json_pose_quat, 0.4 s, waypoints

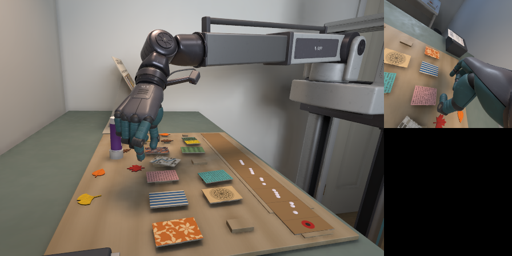R 834 260 935, 0 1 -100, 51 86 2, 30, tips 15 14 109, 15 81 109, 6 37 87, -9 32 79, -18 32 70. Base. Camera 908 666 1100, -36 -90 -26, -93 36 5
{"arm": {"position": [0.834, 0.260, 0.935], "rotation": [0.000, 0.263, 0.965, 0.008], "gripper": 0.030, "thumb": [0.015, 0.014, 0.109], "index": [0.015, 0.081, 0.109], "middle": [0.006, 0.037, 0.087], "ring": [-0.009, 0.032, 0.079], "little": [-0.018, 0.032, 0.070]}, "base": [0.000, 0.000, 0.000]}

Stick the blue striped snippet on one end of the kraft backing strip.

{"arm": {"position": [0.813, 0.327, 0.896], "rotation": [-0.004, 0.078, 0.997, 0.010], "gripper": 0.025, "thumb": [0.015, 0.015, 0.107], "index": [0.016, 0.081, 0.107], "middle": [0.006, 0.036, 0.087], "ring": [-0.009, 0.031, 0.078], "little": [-0.018, 0.032, 0.071]}}
